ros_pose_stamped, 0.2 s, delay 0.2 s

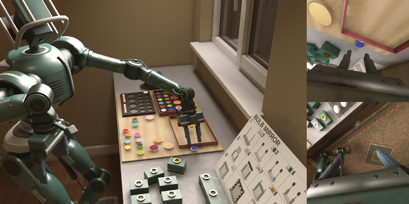R 321 -451 319, 0 0 -100, 0 -100 0, 110. L 663 83 67, 24 -43 -87, 86 51 -1, 39. Base. Camera 754 -1054 878, -20 86 -48, 98 21 -3
right_pose: {position: {x: 0.3214, y: -0.4511, z: 0.3192}, orientation: {x: 1.000, y: 0.000, z: 0.000, w: 0.000}}
right_gripper: {position: 0.1100}
left_pose: {position: {x: 0.6632, y: 0.0828, z: 0.0666}, orientation: {x: 0.480, y: 0.839, z: -0.130, w: 0.219}}
left_gripper: {position: 0.0389}
base: {forward: 0.0000, left: 0.0000, turn_left: 0.000}

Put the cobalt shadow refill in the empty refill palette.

left_pose: {position: {x: 0.6632, y: 0.0836, z: 0.0632}, orientation: {x: 0.480, y: 0.839, z: -0.128, w: 0.220}}
base: {forward: -0.0001, left: 0.0001, turn_left: 0.000}
